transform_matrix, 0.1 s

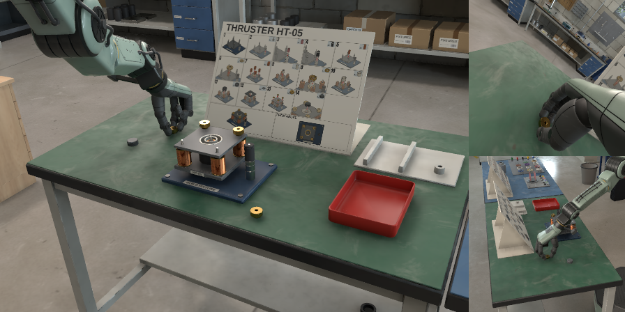R 628 402 18, 0 0 -100, 97 25 0, 17, tips 20 36 148, 31 72 149, 8 73 149, -13 49 77. Base. Camera -84 -589 565, 61 64 -47, 71 -71 -5
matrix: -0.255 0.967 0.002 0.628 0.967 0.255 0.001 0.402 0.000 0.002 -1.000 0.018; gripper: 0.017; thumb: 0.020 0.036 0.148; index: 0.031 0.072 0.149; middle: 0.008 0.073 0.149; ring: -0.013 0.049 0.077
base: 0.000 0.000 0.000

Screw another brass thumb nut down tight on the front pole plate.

matrix: -0.254 0.967 0.003 0.628 0.967 0.254 0.001 0.402 0.000 0.003 -1.000 0.018; gripper: 0.002; thumb: 0.021 0.044 0.146; index: 0.030 0.068 0.149; middle: 0.008 0.071 0.148; ring: -0.013 0.049 0.074
base: 0.000 0.000 -0.001
